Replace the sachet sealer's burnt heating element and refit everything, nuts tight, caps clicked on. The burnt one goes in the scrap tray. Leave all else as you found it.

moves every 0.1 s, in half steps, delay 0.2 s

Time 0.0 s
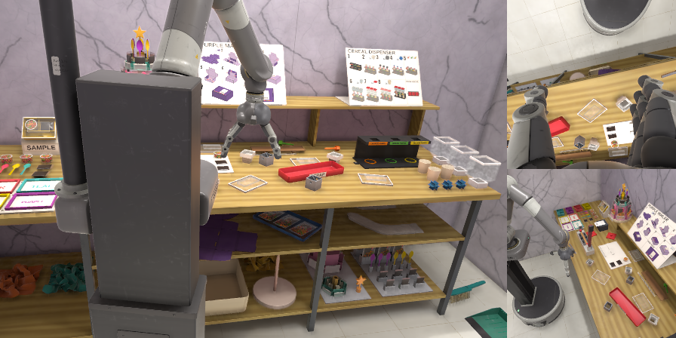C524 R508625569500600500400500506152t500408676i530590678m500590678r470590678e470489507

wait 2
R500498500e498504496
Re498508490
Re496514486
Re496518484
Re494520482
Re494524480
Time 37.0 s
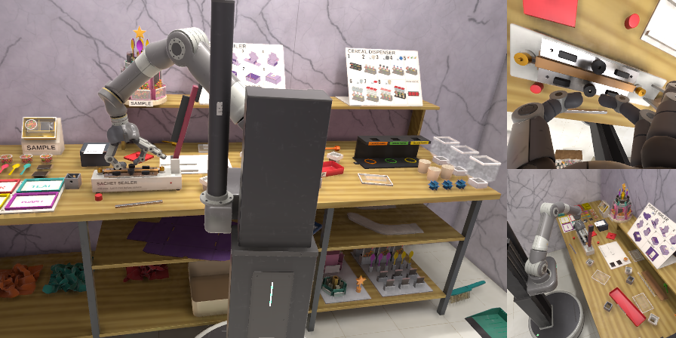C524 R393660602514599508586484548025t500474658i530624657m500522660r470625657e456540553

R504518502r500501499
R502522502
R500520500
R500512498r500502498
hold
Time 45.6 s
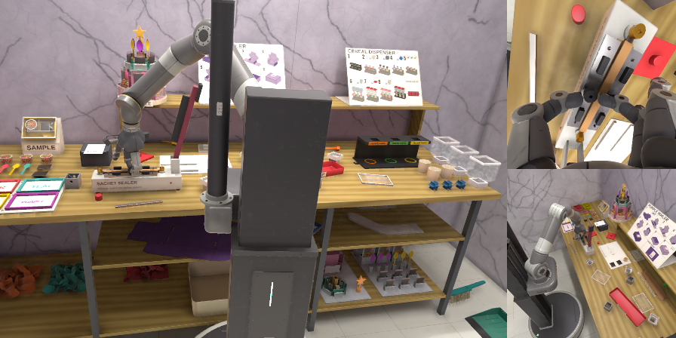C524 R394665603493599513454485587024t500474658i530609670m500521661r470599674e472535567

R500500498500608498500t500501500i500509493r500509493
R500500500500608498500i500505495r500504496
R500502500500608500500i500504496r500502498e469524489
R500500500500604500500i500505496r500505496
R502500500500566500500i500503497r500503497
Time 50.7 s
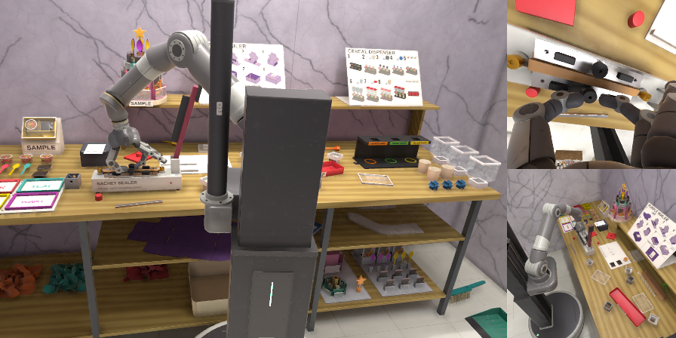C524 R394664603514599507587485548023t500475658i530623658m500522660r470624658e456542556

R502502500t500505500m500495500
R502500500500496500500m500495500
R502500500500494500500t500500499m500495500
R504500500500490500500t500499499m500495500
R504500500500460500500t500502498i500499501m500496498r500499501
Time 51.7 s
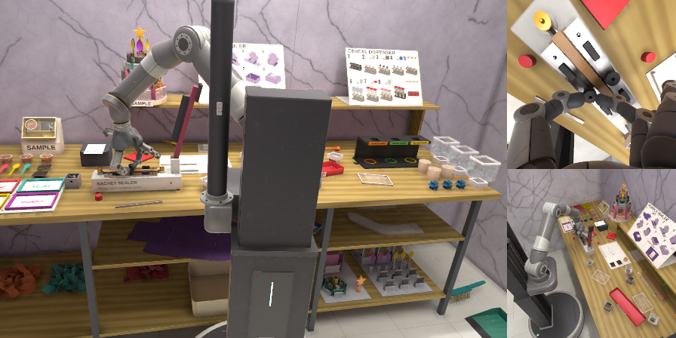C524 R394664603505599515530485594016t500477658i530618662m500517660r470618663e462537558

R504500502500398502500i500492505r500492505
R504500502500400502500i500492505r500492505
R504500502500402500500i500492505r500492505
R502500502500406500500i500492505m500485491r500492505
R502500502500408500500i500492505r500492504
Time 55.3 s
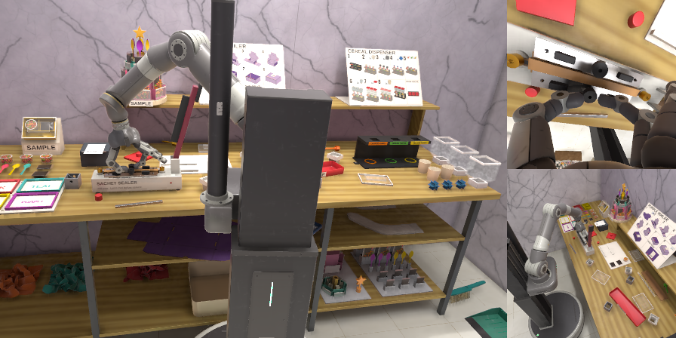C524 R394664603514599508586484549020t500476658i530624657m500519660r470624657e457542556

R502500500500464500500m500495500
R500500500500424500500m500499500
R500500500500400500500t500504498i500497503m500496497r500498502
R502500500500394500500i500495504r500495505
R500500498500394500500t500505498i500494505m500494497r500494505
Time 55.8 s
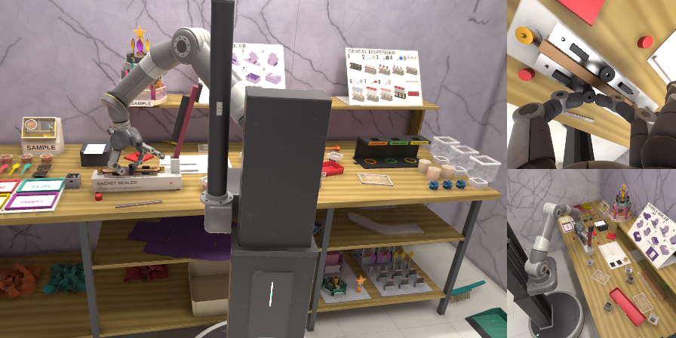C524 R394664603508599514550484585016t500476658i530624657m500515660r470624657e461539558

R500498498498394500500t500506498i500493506m500493497
R502498498498396500500i500494505m500492496r500498502
R502500500500400502500i500492506m500491495r500500499
R502500500500404502500t500506498i500493505m500490495r500500499e545500549
R502500500498406500500t500506497i500494504m500489494r500497502
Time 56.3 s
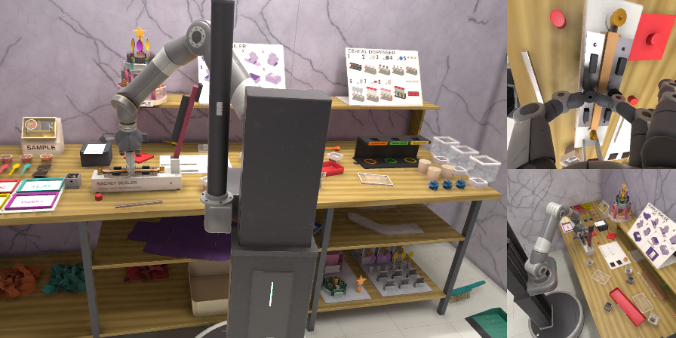C524 R393664603494599515462484591016t500477658i530616664m500516661r470616665e469535564

R502500500498408500500t500506497i500494504m500488493r500492505
R502500500500412500500
R504500500500416500500t500507496i500495503m500486492r500492505e538526554
R504500502498440500500i500496502m500485492r500492505
R504500502498476500500t500508496i500496502m500484491r500492504
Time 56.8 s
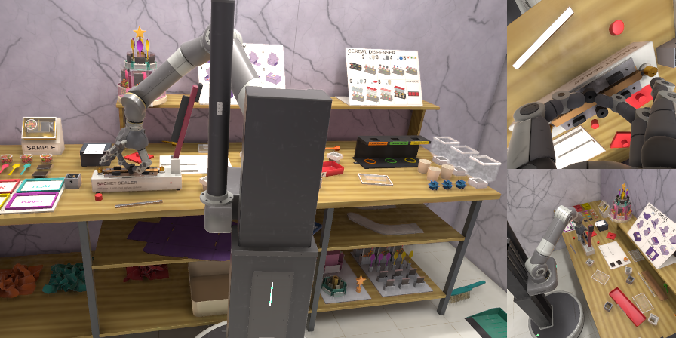C524 R393664603485599505405484527016t500477658i530607670m500516661r470608669e480537576

R504500500500496500500i500495502r500494503
Ri500494503m500483490r500495502
Ri500494503m500484491r500496502
Rt500504498i500499500m500492496r500499500
Rt500499500i500504498m500499500r500502499
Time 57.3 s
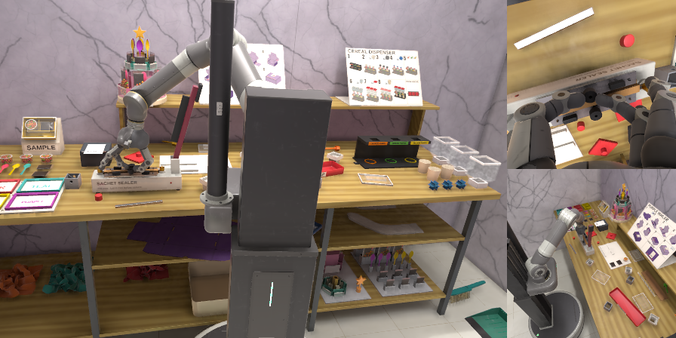C524 R393664603484599501402484507016t500478658i530597675m500517661r470597675e484540582

R502500500498524500500t500498500m500502500
R502502500498562500500t500496500m500503500
R502500500500584498500t500496500m500504500
R500500500500590498500t500499500m500503500
R498500500500590500500i500502499m500503500r500502499
R500500500500594500500i500512493m500502499r500513493
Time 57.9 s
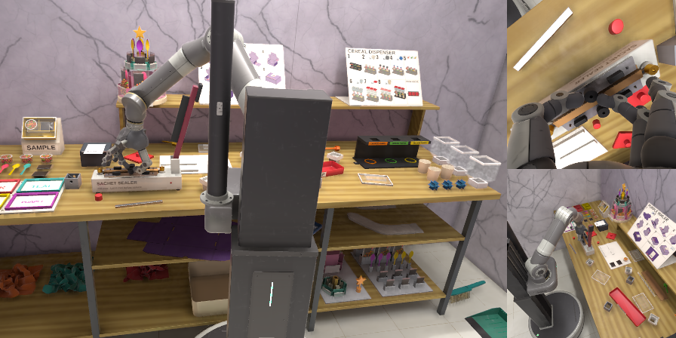C524 R393664603487599508416485552023t500474658i530602673m500520661r470599674e477536574

R500498500502598500500t500501500i500516490r500516490
R498498498502600498500i500516489r500516489e462504464
R500500498500604498500i500511491r500513491
R502500502500608500500
R500498500502608500500i500504497r500505496
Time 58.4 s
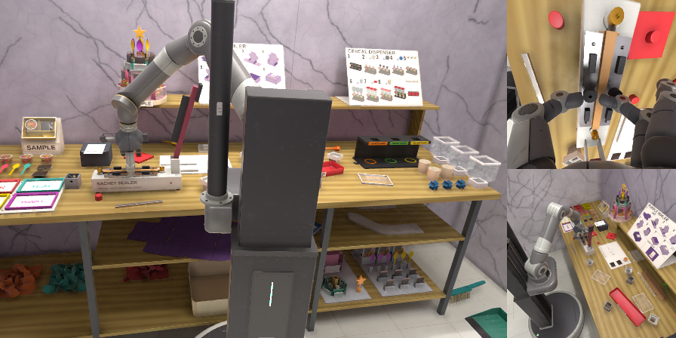C524 R394664603499599515493485599024t500475658i530619662m500522660r470616663e466537563

R500500498502608498500
R500502500500608500500r500502498
R500500502500582500500r500503497
R500500500500538500500
R500500500
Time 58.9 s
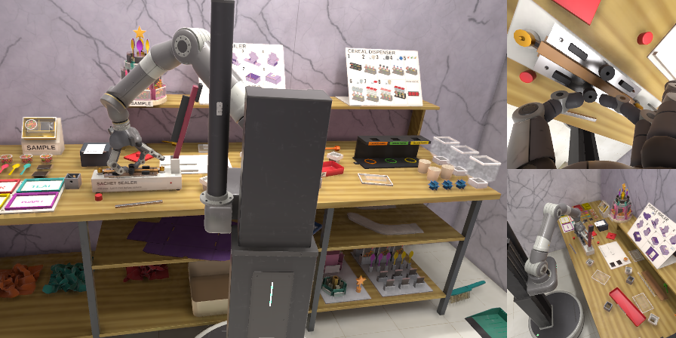C524 R394664603512599510577485562024t500475658i530624658m500523660r470622659e459541558

Rr500504496
hold
Rt500505500m500495500r500503497
R502500500500498500500
R502500500500494500500t500499500m500495500
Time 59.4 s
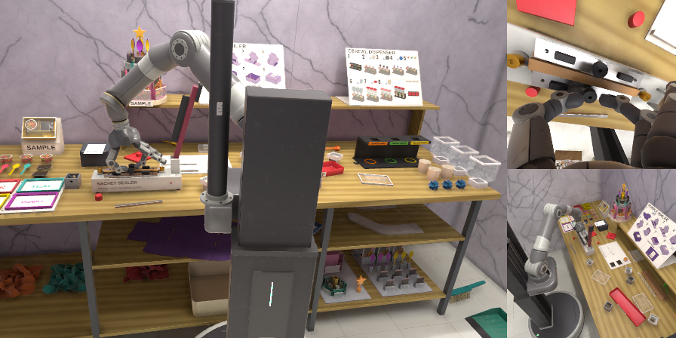C524 R394664603513599507586485548024t500475658i530624657m500523660r470622659e457542558

R504500502500492500500t500499500m500495500
R504500502500468500500m500495500
R502500500500428500500m500495500
R500500500500402500500t500503499m500497498r500503497
R500500500500394500500t500504498i500496503m500496497r500501499
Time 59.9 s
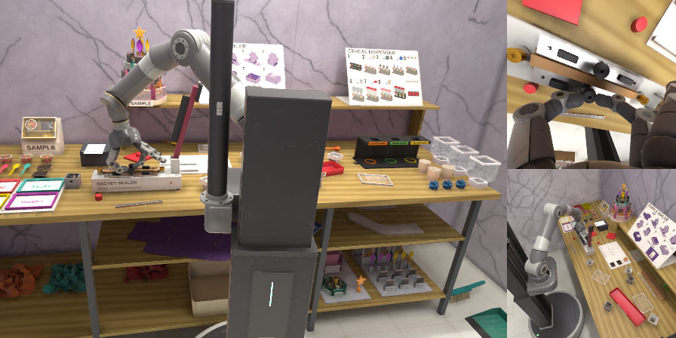C524 R394664603512599510574485565016t500476658i530624657m500515661r470621660e460540558

R500500500500394500500i500493506r500499500e539482526
R500500498500394500500t500505498m500494497r500499500
R502500498500396500500i500494505m500493497r500500499
R502500498500400500500t500505498i500494505m500492496r500501499
R502500500498404500500
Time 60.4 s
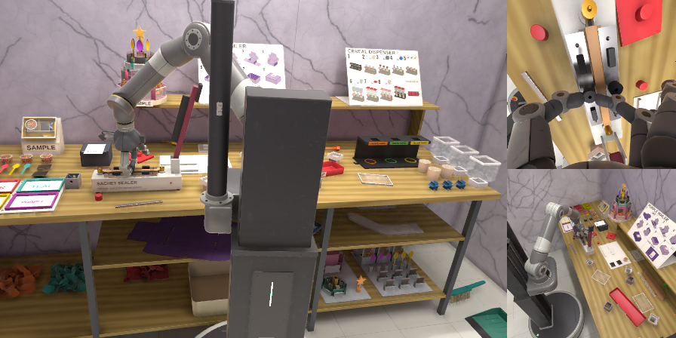C524 R393664603499599516493484599016t500476658i530619662m500516660r470616664e467536563

R502500500498408500500t500505498i500496503m500490495r500502498
R502500500498412502500t500506497i500498501m500489494r500502499
R502500500498412500500
R502502498498412500500t500507497i500497502m500487493r500501499e545534567
R504500500500434500500i500494504m500486493e545536565
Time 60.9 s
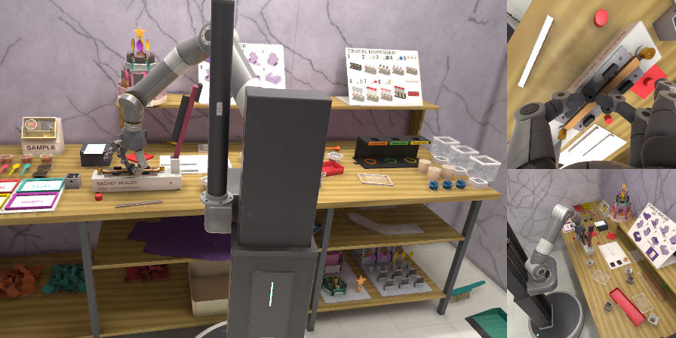C524 R393664603486599507412484545016t500477658i530612667m500516661r470613667e480537577

R504500500500470500500i500493504m500485492r500497502
Rt500508496i500495503m500484491r500495503
R502500500498502500500i500495503r500494504
Ri500494503m500483490r500493504
Rt500509496r500493504
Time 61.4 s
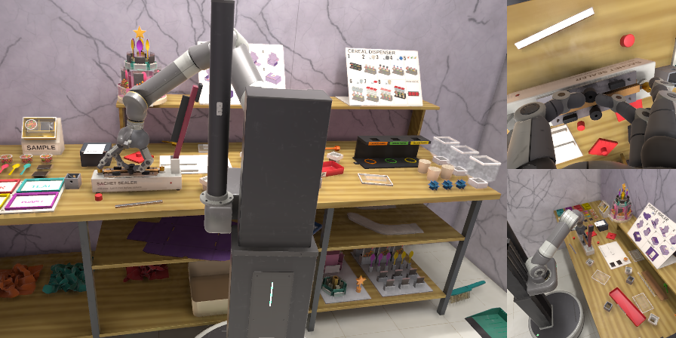C524 R393664603484599502401484507016t500478658i530605671m500517661r470610669e486542585

Rt500504498i500499500m500491495r500499501
R502500500500500500500t500499500i500504498m500499500r500504498
R502502500500520500500t500498500m500501500e486486478
R502502500500558500500t500497500m500503500
R502500500500582500500t500496500m500504500r500501499
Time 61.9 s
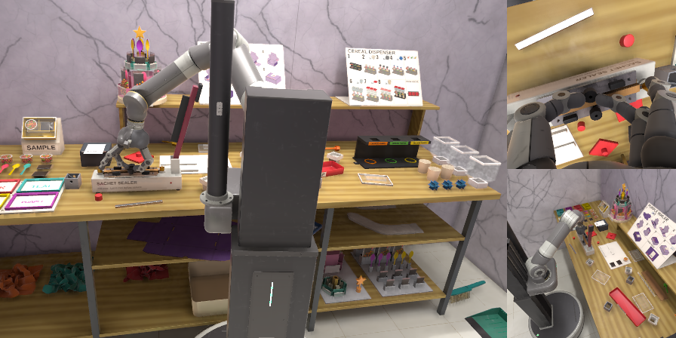C524 R393664603484599501402484507016t500478658i530601673m500517661r470606671e486542585

R500500500500588500500t500498500m500504500
R500500500500590498500i500502499m500504500r500502499
R498498498500594498500t500501500i500511493r500509494
R498498498502596500500i500515489m500501499r500511492
R500498500502600500500i500515489r500510491
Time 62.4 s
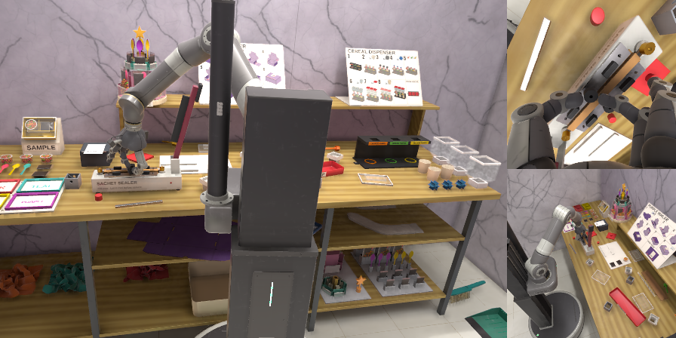C524 R394664603491599511438485577025t500474658i530605671m500522661r470611668e474536570

R500500500500604500500i500511492r500505495
R500500500500606500500i500506495r500505496
R500500500500608498500i500503497r500509492
R500500500500610498500r500509492
R500500500502608498500r500505496
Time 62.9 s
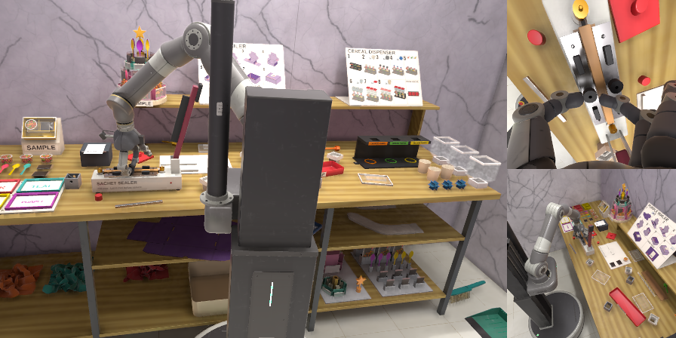C524 R394664603503599514522485596024t500475658i530623659m500523660r470617663e465537562

R500500500502586500500
R500500500500542500500
hold
hold
hold
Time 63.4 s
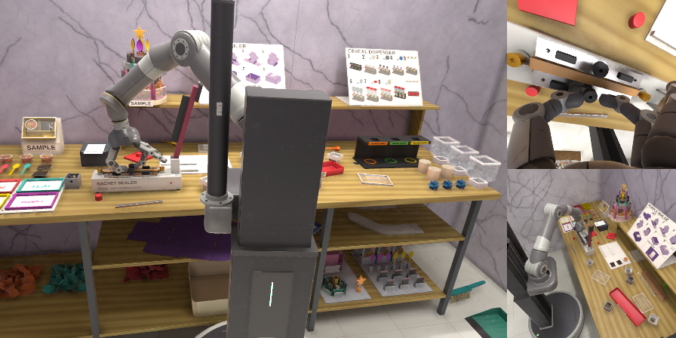C524 R394664603514599507586485548024t500475658i530624657m500523660r470625657e458542558

Rt500505500m500495500
R502500500500496500500
R502500500500492500500t500499500m500495500
R502500500500484500500t500499500m500495500
R502500500500450500500m500495500e517488510
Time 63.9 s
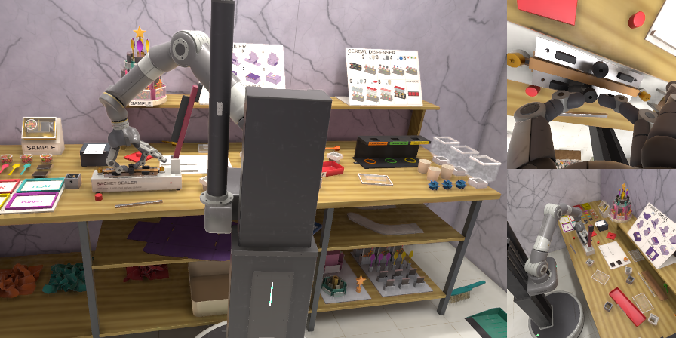C524 R394664603514599507585484550019t500477658i530624657m500519660r470625657e458542558

R502500500500412500500m500495500
R502500500500396500500t500503499i500500501m500497498r500499501
R500500500500394500500t500507497i500496504m500492495r500494505
R500500498500394500500t500510495i500493506m500487492r500493506
R500500498500394502500i500493506m500486491r500493506
